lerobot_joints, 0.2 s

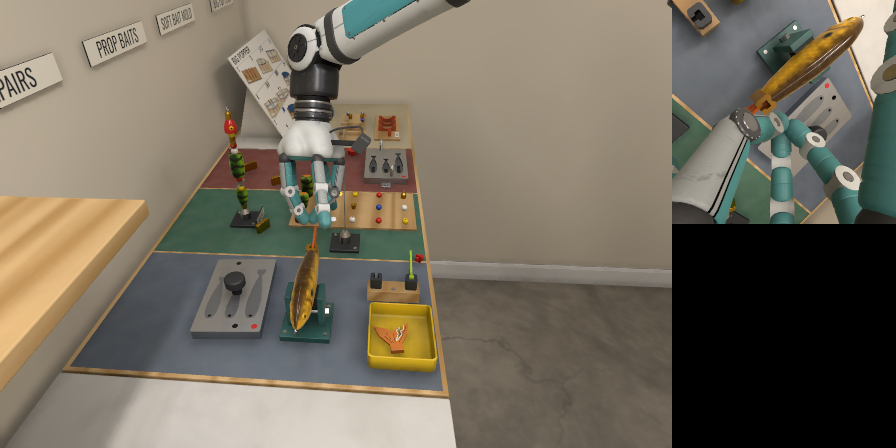R joints 5 50 69 24 74 -41, 693 42 155, -14 41 -90, 90 43 6, 0, tips 0 -7 146, 106 -35 135, 5 5 147, -8 6 147, -105 -34 136. Torso joints 735. Base. Camera 368 517 529, 41 -72 -56, -88 -48 -3
{"j1.pos": 5.3, "j2.pos": 49.5, "j3.pos": 68.9, "j4.pos": 24.5, "j5.pos": 73.8, "j6.pos": -40.8, "grip.pos": 0, "thumb_x.pos": 0.0, "thumb_y.pos": -7.1, "thumb_z.pos": 146.1, "index_x.pos": 106.0, "index_y.pos": -34.5, "index_z.pos": 135.3, "middle_x.pos": 5.5, "middle_y.pos": 5.1, "middle_z.pos": 147.0, "ring_x.pos": -7.5, "ring_y.pos": 5.9, "ring_z.pos": 146.9, "little_x.pos": -104.6, "little_y.pos": -34.2, "little_z.pos": 136.5, "t1.pos": 734.8, "forward.pos": 0.0, "left.pos": 0.0, "turn_left.pos": 0.0}

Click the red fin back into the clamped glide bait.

{"j1.pos": 5.0, "j2.pos": 50.5, "j3.pos": 67.2, "j4.pos": 23.9, "j5.pos": 75.5, "j6.pos": -39.0, "grip.pos": 0, "thumb_x.pos": 0.0, "thumb_y.pos": -4.7, "thumb_z.pos": 144.9, "index_x.pos": 106.2, "index_y.pos": -34.5, "index_z.pos": 135.2, "middle_x.pos": 1.9, "middle_y.pos": 4.0, "middle_z.pos": 145.2, "ring_x.pos": -3.7, "ring_y.pos": 4.4, "ring_z.pos": 145.4, "little_x.pos": -106.1, "little_y.pos": -34.8, "little_z.pos": 135.2, "t1.pos": 734.8, "forward.pos": -0.1, "left.pos": 0.0, "turn_left.pos": 0.0}
